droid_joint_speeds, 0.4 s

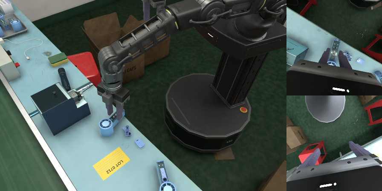R joints -49 33 -20 96 -7 64 35, 461 28 279, 0 0 -100, 0 100 0, 110. L joints -1 77 -17 36 -6 64 35, 706 230 52, 5 2 -100, -58 81 -1, 34. Torso joints 519. Camera 808 761 746, -26 -62 -74, -92 38 0

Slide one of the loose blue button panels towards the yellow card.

[0.00, 0.00, 0.00, 0.00, 0.00, 0.00, 0.00, 0.00, 0.00, -0.20, -0.07, 0.17, 0.07, 0.06, 0.38, 0.69, 0.000]
